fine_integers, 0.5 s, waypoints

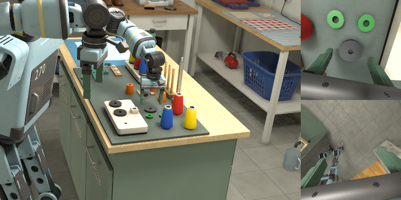R 400 -408 432, 0 0 -100, 0 -100 0, 110. L 468 329 59, 0 0 -100, -94 -33 0, 76. Base. Camera 714 -1513 936, -12 90 -42, 98 17 8
40018,-40751,43192,31401,13,-8,11000,46817,32944,5903,-25610,18166,93,7641,0,0,0

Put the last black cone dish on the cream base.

39976,-40758,43212,31422,-6,-10,11000,46732,33022,2653,-25488,18364,101,3641,-6,3,0
